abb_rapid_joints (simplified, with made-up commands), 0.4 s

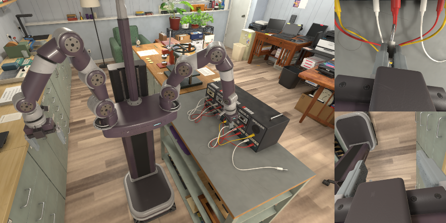R joints 70 0 5 131 0 44 -70, 149 -434 303, 0 0 -100, 0 -100 0, 94. L joints 59 26 23 112 -46 7 67, 236 528 140, 4 24 -97, 99 -16 0, 13. Torso joints 821. Base. Camera 831 -154 889, -73 30 -62, 39 92 0
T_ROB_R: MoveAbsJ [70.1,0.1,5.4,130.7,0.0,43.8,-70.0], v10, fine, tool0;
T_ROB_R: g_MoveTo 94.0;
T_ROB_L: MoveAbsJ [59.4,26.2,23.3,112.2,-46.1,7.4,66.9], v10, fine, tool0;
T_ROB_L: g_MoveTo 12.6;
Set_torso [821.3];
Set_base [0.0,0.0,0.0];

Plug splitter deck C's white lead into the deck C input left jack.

T_ROB_R: MoveAbsJ [70.0,5.2,-4.4,135.9,0.0,43.3,-70.0], v100, fine, tool0;
T_ROB_L: MoveAbsJ [61.3,3.6,70.2,81.9,-79.0,13.1,106.7], v500, fine, tool0;
T_ROB_L: g_MoveTo 0.3;
Set_torso [820.0];
Set_base [-0.1,0.2,0.0];
